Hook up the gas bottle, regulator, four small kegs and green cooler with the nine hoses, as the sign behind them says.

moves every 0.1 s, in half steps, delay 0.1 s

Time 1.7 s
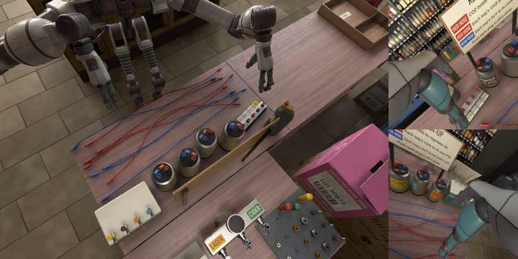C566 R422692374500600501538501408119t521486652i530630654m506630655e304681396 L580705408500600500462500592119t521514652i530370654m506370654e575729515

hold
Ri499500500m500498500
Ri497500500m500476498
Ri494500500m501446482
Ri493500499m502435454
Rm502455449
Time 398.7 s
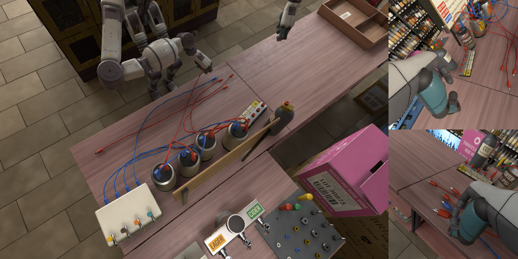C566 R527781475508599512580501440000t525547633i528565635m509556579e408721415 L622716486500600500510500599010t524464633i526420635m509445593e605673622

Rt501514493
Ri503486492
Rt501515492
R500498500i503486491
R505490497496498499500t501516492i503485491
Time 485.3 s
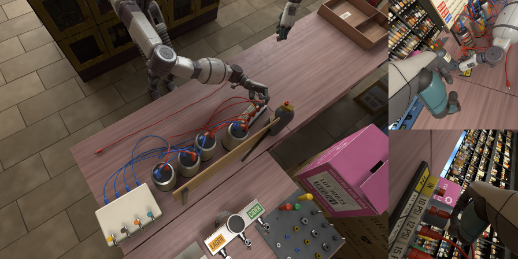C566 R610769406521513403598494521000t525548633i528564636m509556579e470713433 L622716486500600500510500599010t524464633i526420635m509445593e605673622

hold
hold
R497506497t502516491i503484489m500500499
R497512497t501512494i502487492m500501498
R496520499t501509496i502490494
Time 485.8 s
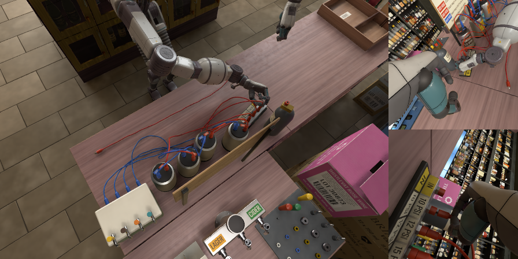C566 R610769406521512403598494521000t525548633i528564636m509556578e470714433 L622716486500600500510500599010t524464633i526420635m509445593e605673622

R498528499t501511494i502488492
R499538498t501513493i501486491m500499501
R501538498t501516491i500485489
R499540498t503517490i503483488
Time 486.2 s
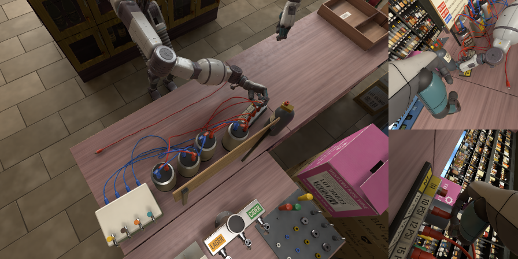C566 R609771406521512403598493521000t524547633i529564636m509557577e470715434 L622716486500600500510500599010t524464633i526420635m509445593e605673622

R499538498t504519489i504481487
R499532498
R499524498e502502501
R499514498e501494498
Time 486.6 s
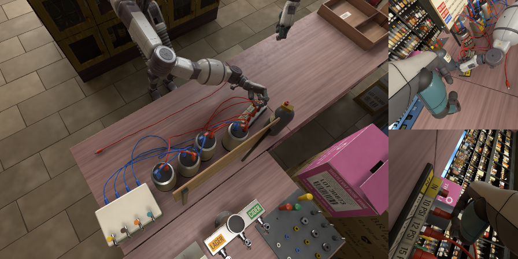C566 R609771406521512403598493521000t522548633i528565636m509556578e470716434 L622716486501600499510500599010t524464633i526420635m509445593e605673622

R499504498
R499502498
hold
hold
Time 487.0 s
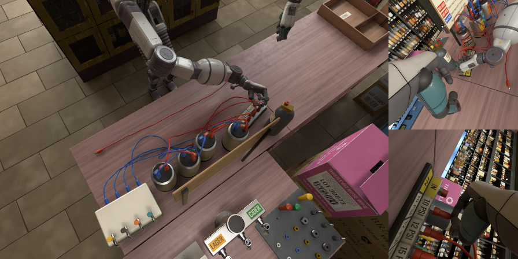C566 R609771406522513403598494521000t522548633i528564636m509556578e470715433 L622716486500600500510500599010t524464633i526420635m509445593e605673622

R498502499t505518490m500500501
R498502501t504511493i503489492m500499504
R497502503t503499497i500504497m500498509
R496500509t502490501i498514500m500500509
R494498523t502488501i498515500m500500506
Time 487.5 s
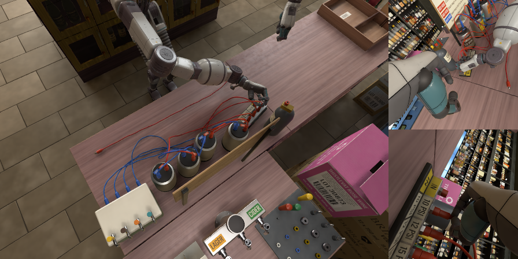C566 R609771406521513403598494521000t522547632i528566635m509554583e470715433 L622716486500600500510500599010t524464633i526420635m509445593e605673622

R493492535t501490501i499511501
R489486551t500496500i499504500m500500505e502490501
R486478562e501482498
R483470572t500501500i500499500e504484499
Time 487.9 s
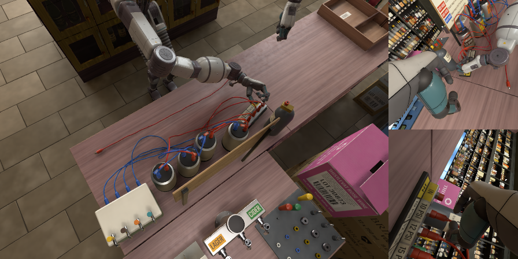C566 R607769415522513403598494521011t524536633i526581635m509554591e470713433 L622716486500600500510500599010t524464633i526420635m509445593e605673622

R483472574e506488502
R485472564e507488504
R489480549e507492504
R493490527
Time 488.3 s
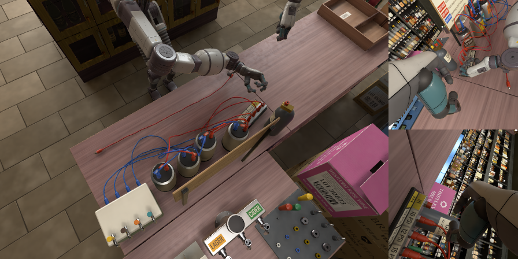C566 R604763428522513403598494521010t524536633i526580635m509555593e471711433 L622716486500600500510500599010t524464633i526420635m509445593e605673622

hold
hold
hold
R499496502504502499500
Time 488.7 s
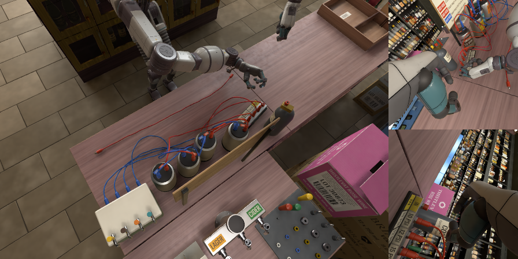C566 R604762431522513403598494521010t524536633i526580635m509555593e471710433 L622716486500600500510500599010t524464633i526420635m509445593e605673622

R498490506509504498500
R494480509515506498500
R489472512519508497500
R485462517526510494500e490488491
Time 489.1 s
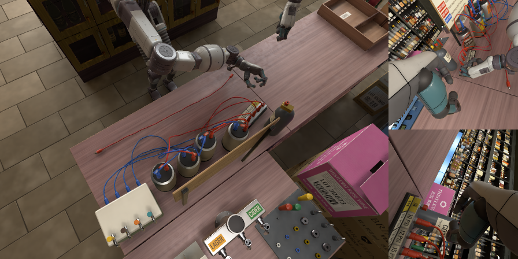C566 R603760432519518404598492518010t524536633i526580635m509555593e471710433 L622716486500600500510500599010t524464633i526420635m509445593e605673622

R484458521533514494500e493488494
R482456520534514495500e491490494
R481458518534514495500e491494494
R480466520533514492500e491498494
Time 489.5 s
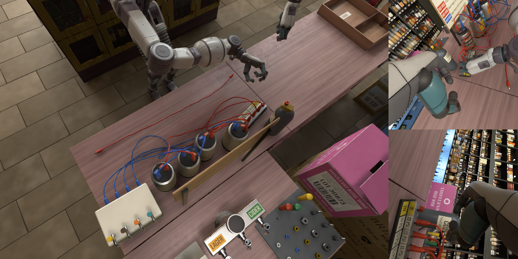C566 R599753436512538408599485507010t524536633i526580635m509555593e468708431 L622716486500600500510500599010t524464633i526420635m509445593e605673622

R478472521533514492500
R477482523534514495500
R475494524534514495500
R473504526533516494500
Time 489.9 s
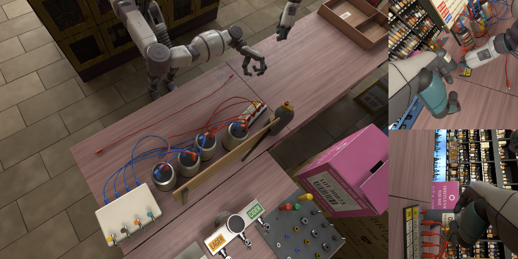C566 R595748441507559420598479493010t524536633i526580635m509555593e466708430 L622716486500600500510500599010t524464633i526420635m509445593e605673622

R471512525533516494500
R471512525534514495500e485528496
R469514525534514495500e481528495
R470510527533514492500e482530497
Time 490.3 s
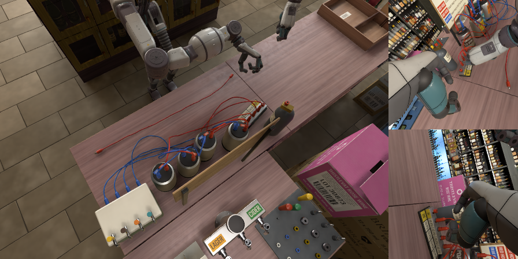C566 R588751448502577436595479477010t524536633i526580635m509555593e463715429 L622716486500600500510500599010t524464633i526420635m509445593e605673622

R468512527533514494500
R468512527534514495500
R468510527534514495500
R468510527534514495500
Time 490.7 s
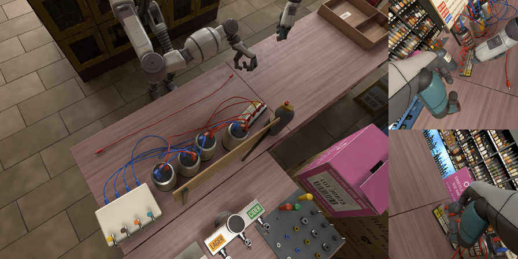C566 R582753454501590456591481463010t524536633i526580635m509555593e459722428 L622716486500600500510500599010t524464633i526420635m509445593e605673622

R469510525534514495500
R469510525534514495500e471536499
R468510527534514495500e471536499
R468510527533514494500e469540500
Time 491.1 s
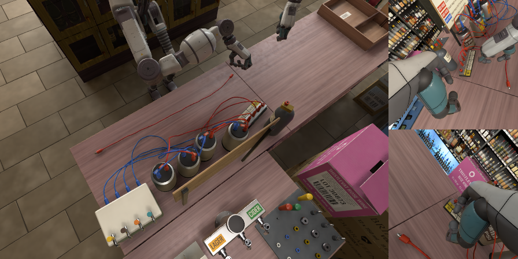C566 R574756462503598483585489449010t524536633i526580635m509555593e452732428 L622716486500600500510500599010t524464633i526420635m509445593e605673622

R466518526533514494500e466548504
R471524523530512495500
R477536519526508496500
R486552513518506496500
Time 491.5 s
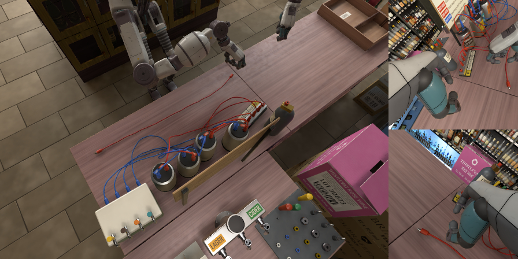C566 R569759468507600503580496440010t524536633i526580635m509555593e446740429 L622716486500600500510500599010t524464633i526420635m509445593e605673622

R492566508509504498500
R497572503504502499500e477534510
R500564500
R500546500
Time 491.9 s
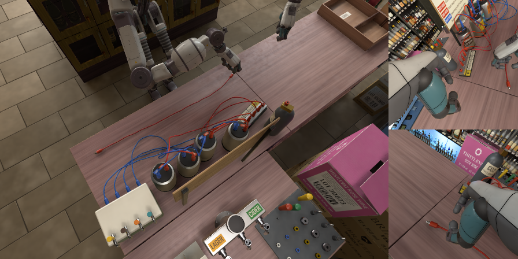C566 R567772470508599511578500438010t524536633i526580635m509555593e441749432 L622716486500600500510500599010t524464633i526420635m509445593e605673622

R498532501
R500514500
hold
hold
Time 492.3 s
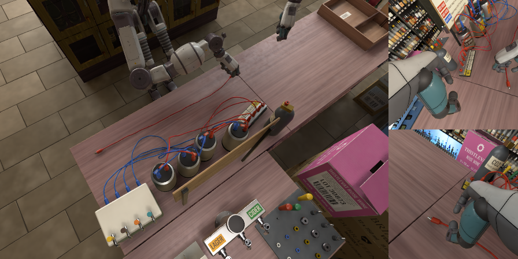C566 R567779470509599511578500438010t524536633i526580635m509555593e439752433 L622716486500600500510500599010t524464633i526420635m509445593e605673622

hold
R500506500
R501516502500498500500
R503530503
R507540504500496500500
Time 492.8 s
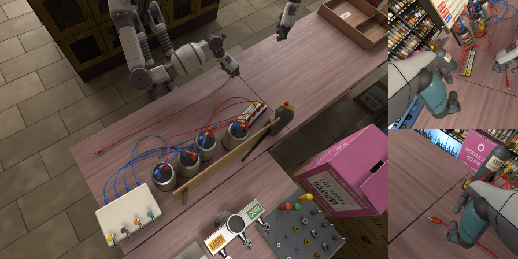C566 R567781470509599511579500438010t524536633i526580635m509555593e438754434 L622716486500600500510500599010t524464633i526420635m509445593e605673622

R509548506500494500500e496516507
R507552506e494516507
R505548505500498500500
R503540503500498500500
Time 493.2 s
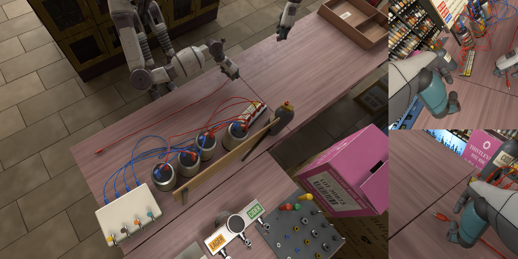C566 R568790471508599511580500440010t524536633i526580635m509555593e438756435 L622716486500600500510500599010t524464633i526420635m509445593e605673622

R501528502
R500522500
R500514500
R500510500
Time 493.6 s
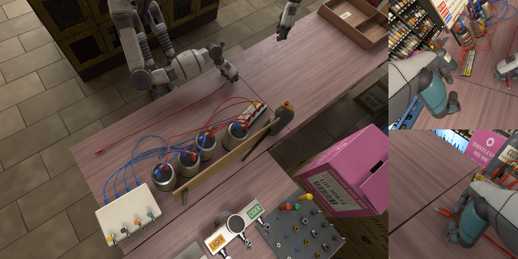C566 R569797472508599511581501441010t524536633i526580635m509555593e437760437 L622716486500600500510500599010t524464633i526420635m509445593e605673622

hold
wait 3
Rt500501500i500499500
Rt500504500i501496500
Ri501496500
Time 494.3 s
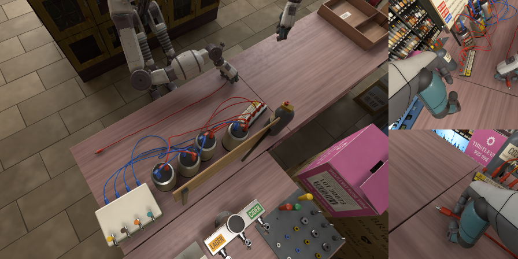C566 R569798472508599511581500441008t524538633i526578635m509555593e436760437 L622716486500600500510500599010t524464633i526420635m509445593e605673622

Rt500503500i501495500
Rt500503500i500496500
Ri500496500
Rt500503500i500496500
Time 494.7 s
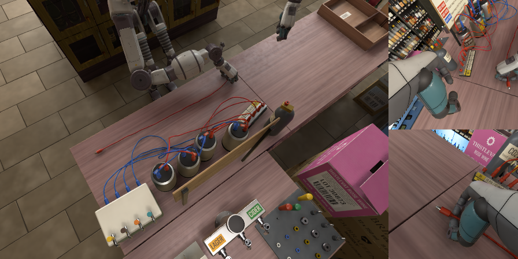C566 R569798472508599511581500441002t524541633i527573635m509555593e436760437 L622716486500600500510500599010t524464633i526420635m509445593e605673622

Rt500504500i501496500
Rt500504500i501496500
Rt500504500i501496500
Rt500504500i500495500
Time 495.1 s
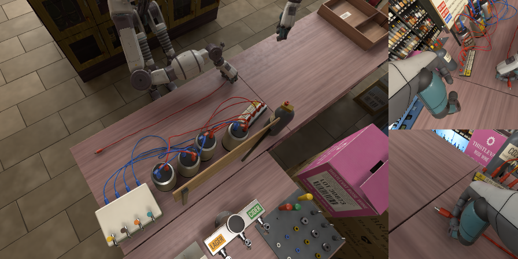C566 R569798472508599511581500441000t524545634i528569636m509555593e437760437 L622716486500600500510500599010t524464633i526420635m509445593e605673622

Rt500505500i499500500
Rt500501499i500499499
Rt501507496i502493496m500500498
Rt501510494i502489494m500499496
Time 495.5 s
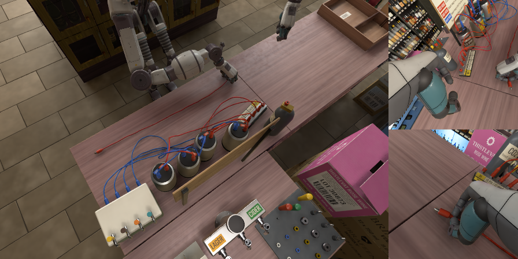C566 R569798472508599511581500441000t524546634i528568636m509555592e437760437 L622716486500600500510500599010t524464633i526420635m509445593e605673622

hold
Rm500500496
R500498500m500500496
R500494500m500500496
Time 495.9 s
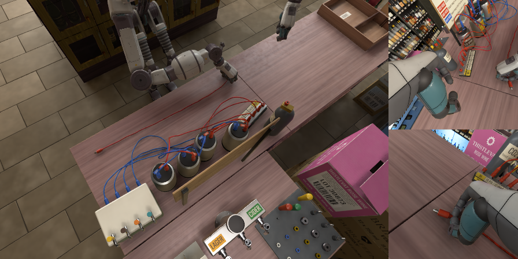C566 R569798472508599511581500441000t525547633i528567635m509554588e436760437 L622716486500600500510500599010t524464633i526420635m509445593e605673622

R498484499m500500496
R498474499m500500496
R497460497499500498500m500500496e501480488
R495450495m500500497e502474484
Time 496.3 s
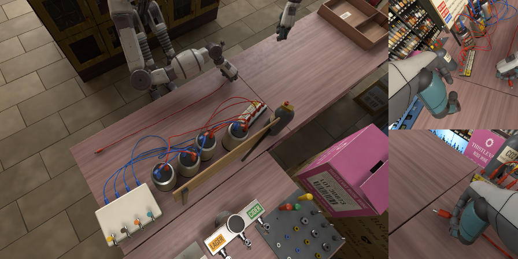C566 R568794472508599511581500441000t525547633i528567635m509554582e437759436 L622716486500600500510500599010t524464633i526420635m509445593e605673622

R494444492500500500500m500501497e505472483
R494448492e505476487
R498458493m500501499e504480491
R499472496e504486493
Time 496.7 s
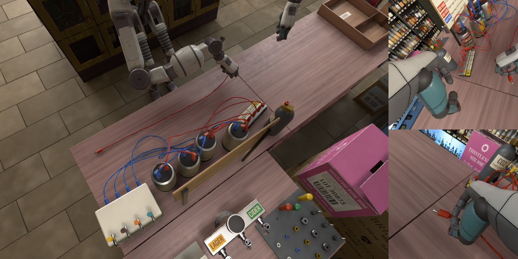C566 R567783470509599511581499441000t525547633i528567635m509555579e437754433 L622716486500600500510500599010t524464633i526420635m509445593e605673622

R498488499
hold
hold
hold
hold
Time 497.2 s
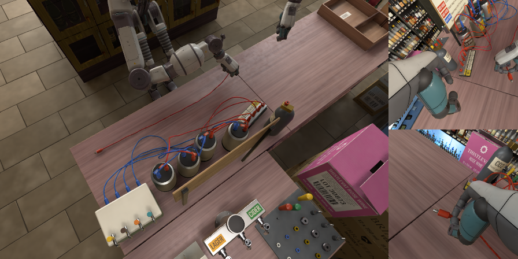C566 R567781470509599511581500441000t525547633i528567635m509555579e438752432 L622716486500600500510500599010t524464633i526420635m509445593e605673622

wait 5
R504492499496498501500
R507482496491496502500i502492496
R516466494483494502500
R521452491476492504500
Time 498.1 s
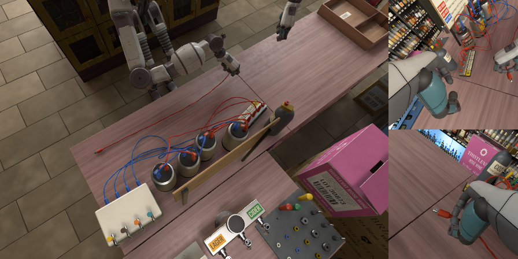C566 R568778469508599507582498443000t525547633i528567635m509555579e439750432 L622716486500600500510500599010t524464633i526420635m509445593e605673622

R528438489470490505500i501491495
R531430485466488505500e553428489
R531428485464486505500t500510495i501490495e553422489
R533428486463486507500t501511494i502489494e551422493
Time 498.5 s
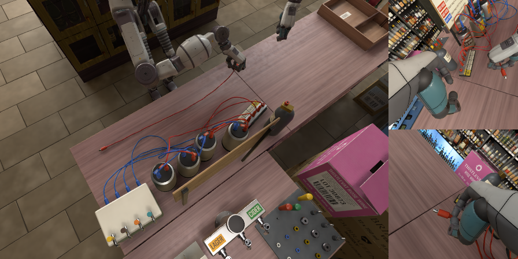C566 R574765465504599485586489451000t525547633i528566635m509555579e448740430 L622716486500600500510500599010t524464633i526420635m509445593e605673622

R533434484463488507500e549428496
R538434481464486505500t501512494i502489494
R543448476464486505500t501513493i502488493
R551456472464486505500t501514493
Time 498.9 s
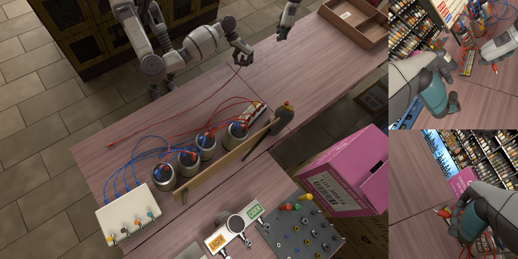C566 R581751460503592460591482464000t525547633i528566635m509555579e459724429 L622716486500600500510500599010t524464633i526420635m509445593e605673622

R558470468464486505500t502515492i503487492
R563478463462486504500t502516491i503485491e538450512
R564484459462486504500t502518489i504483489e536454513
R566486461464486505500t502519489e533458515
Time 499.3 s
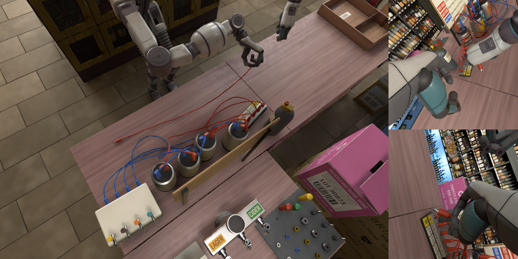C566 R595743451504576435596478480000t525548633i528565635m509555579e469711432 L622716486500600500510500599010t524464633i526420635m509445593e605673622

R566488459464486505500e531466516
R566492459464486505500e532472519
R564498459464486503500e532480521
R564504461464484503500e528484520
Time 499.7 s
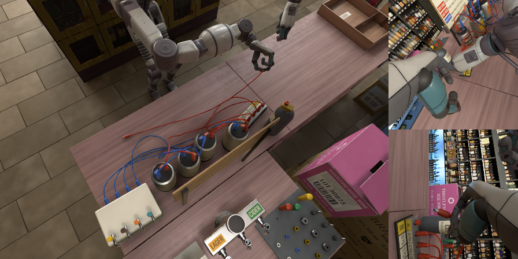C566 R607741442507559420598479493000t525548633i528565635m509555579e475706435 L622716486500600500510500599010t524464633i526420635m509445593e605673622

R560518460464484505500
R555532463464484505500
R552548466464486505500
R547558469464486505500
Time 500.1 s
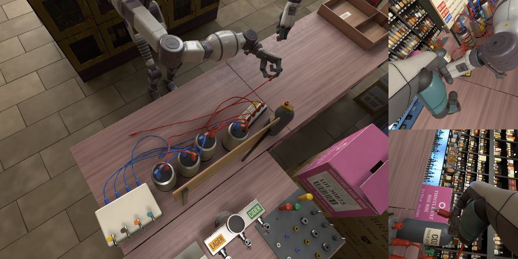C566 R621745432514534407598484509000t525548633i528565635m509555579e482705441 L622716486500600500510500599010t524464633i526420635m509445593e605673622

R543560472468486504500e517550523
R535554476472486503500e506568518
R525540482481490501500e500564515
R515526489487494501500e497542510
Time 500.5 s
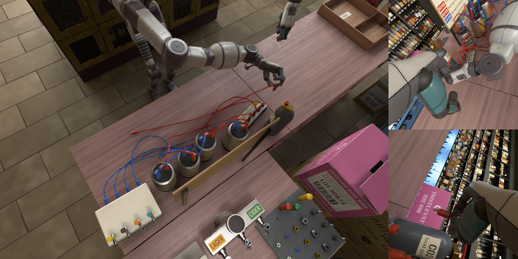C566 R628754427520517403598490519000t525548633i528565635m509555579e485713445 L622716486500600500510500599010t524464633i526420635m509445593e605673622

R507512496494496500500e498522506
hold
hold
hold
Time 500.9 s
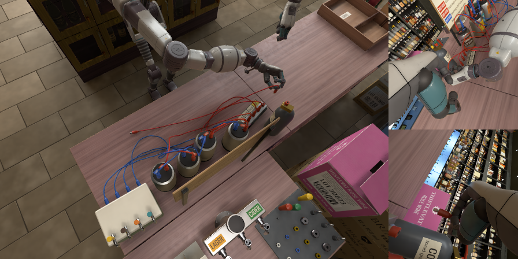C566 R630755426522513403597491521000t525548633i528565635m509555579e485719446 L622716486500600500510500599010t524464633i526420635m509445593e605673622

hold
hold
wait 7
R495502495499500502500
R489506487e486518492
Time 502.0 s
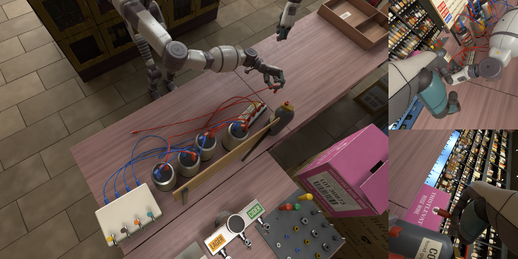C566 R630756426522513403597491521000t525548633i528565635m509555579e485719446 L622716486500600500510500599010t524464633i526420635m509445593e605673622

R479510476499500504500e473530485
R472516466499500504500
R464518457497500505500
R462524457498500506500
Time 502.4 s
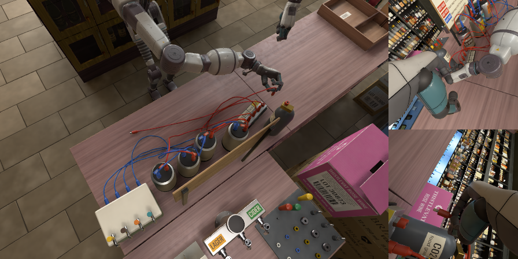C566 R626758422522513403597494521000t525548633i528565635m509555579e480723443 L622716486500600500510500599010t524464633i526420635m509445593e605673622

R466526462498500506500
R475524471499500504500
R486518484
R493512494499500502500
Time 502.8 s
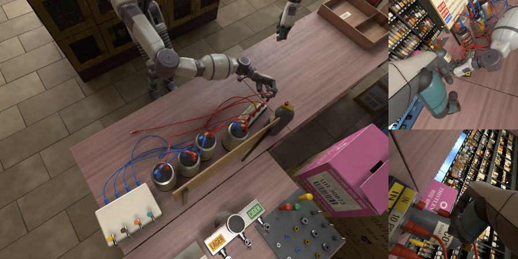C566 R619763414522512403598497522000t525549633i528565635m509555579e473725439 L622716486500600500510500599010t524464633i526420635m509445593e605673622

R499504498
hold
hold
hold
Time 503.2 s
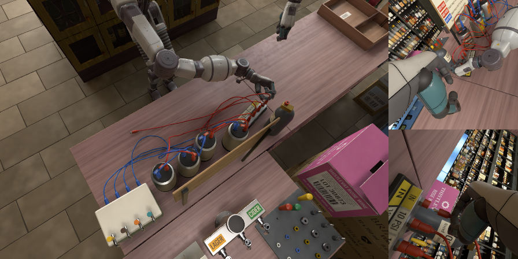C566 R618764413522512403598498522000t525549633i528565635m509555579e473726438 L622716486500600500510500599010t524464633i526420635m509445593e605673622

hold
hold
hold
hold
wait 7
